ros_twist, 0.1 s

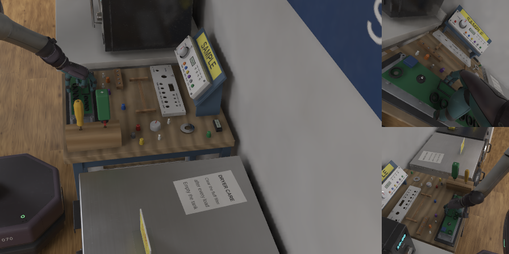R 402 -143 55, 0 -4 -100, 100 -6 0, 72, tips 15 2 125, 24 89 125, 6 89 125, -10 41 60, -22 40 55. Base. Camera 345 -1742 1209, 24 72 -65, 96 -27 5

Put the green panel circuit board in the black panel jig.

twist: {linear: {x: -0.001, y: 0.001, z: -0.045}, angular: {x: 0.00, y: 0.00, z: 0.00}}
gripper: {position: 0.057}
thumb: {thumb_x: 0.000, thumb_y: 0.000, thumb_z: 0.000}
index: {index_x: 0.000, index_y: 0.000, index_z: 0.000}
middle: {middle_x: 0.000, middle_y: 0.000, middle_z: 0.000}
ring: {ring_x: 0.000, ring_y: 0.000, ring_z: 0.000}
little: {little_x: 0.000, little_y: 0.000, little_z: 0.000}
cmd_vel: {linear: {x: 0.000, y: 0.000}, angular: {z: 0.00}}
